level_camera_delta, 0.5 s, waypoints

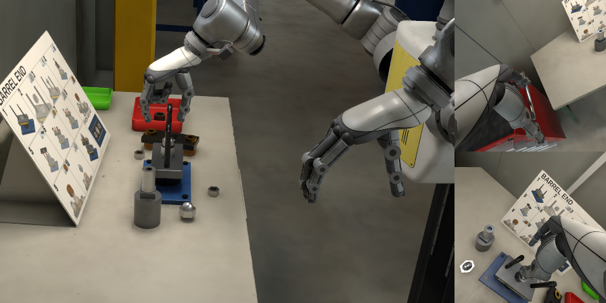R -84 565 1288, 0 100 0, -98 0 -18, 32, tips 13 18 134, 16 84 136, 7 47 80, -11 43 71. L 204 431 796, 0 100 0, 99 0 13, 104, tips 9 10 133, 25 -112 135, 7 -113 135, -11 -113 131. Base. Camera 750, 4 44 90, 100 -8 0

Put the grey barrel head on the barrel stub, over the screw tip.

R484517390500477500509t499494500i500506500m500499500r500500500 L499501499500500500500 B500500500
